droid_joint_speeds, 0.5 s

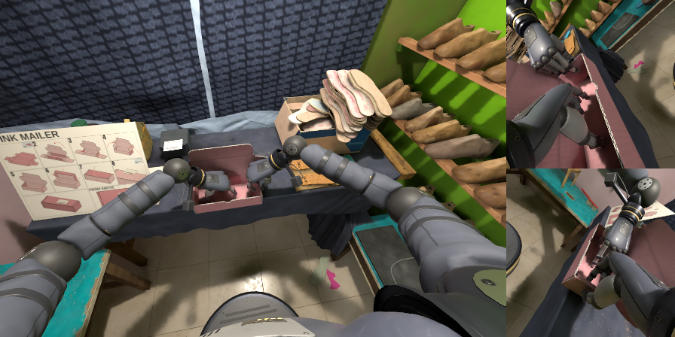R joints 45 37 -57 91 84 -62 -54, 509 -94 796, 9 6 -99, 1 100 6, 9, tips 15 26 124, 17 56 124, 6 45 63, -10 42 57, -22 42 52. L joints 45 28 -62 88 70 -57 -45, 519 36 765, 15 1 -99, -7 100 0, 60, tips 11 4 124, 14 -98 125, 6 -44 73, -10 -41 65, -21 -40 58. Torso joints 669. Base. Head -10 50. Camera 122 -15 1377, 64 -11 -76, -17 -98 0

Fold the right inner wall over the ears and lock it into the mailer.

[0.00, -0.04, -0.06, -0.04, -0.11, 0.00, 0.04, 0.91, 0.001, -0.012, 0.003, -0.003, 0.009, 0.003, 0.000, -0.002, 0.007, 0.000, 0.000, 0.005, 0.001, -0.002, 0.005, 0.00, 0.00, 0.00, 0.00, 0.00, 0.00, 0.00, 0.39, 0.000, 0.000, 0.000, 0.000, 0.000, 0.000, 0.000, 0.000, 0.000, 0.000, 0.000, 0.000, 0.000, 0.000, 0.000, 0.000, 0.000, 0.000, 0.000, 0.00, 0.00]
